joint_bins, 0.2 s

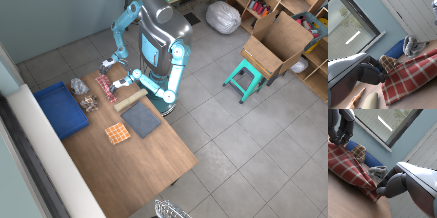R joints 26 34 -62 121 -36 -71 78, 483 -113 51, 55 5 -83, 83 -3 55, 0, tips 12 34 125, 18 48 124, 5 50 125. L joints 40 31 -70 117 -26 -72 79, 514 75 66, 53 -8 -85, -85 4 -53, 0, tips 16 -49 122, 22 -59 125, 4 -44 121. Torso joints 256. Base. Camera 932 908 1505, -39 -31 -87, -78 61 13

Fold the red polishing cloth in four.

121 129 125 129 114 129 133 0 128 128 128 128 128 128 128 128 128 123 130 122 129 115 128 137 0 128 128 128 128 128 128 128 128 128 128 128 128 128
